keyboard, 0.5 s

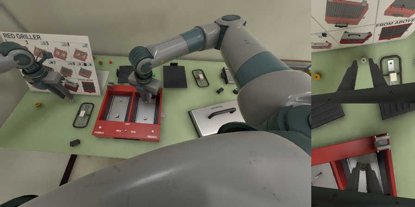R -45 539 319, 0 100 0, 90 0 -43, 16. L -466 534 338, 0 100 0, 100 0 -8, 33. Base. Camera 588, 0 87 49, 100 0 0

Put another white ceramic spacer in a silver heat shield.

R> f12 x7
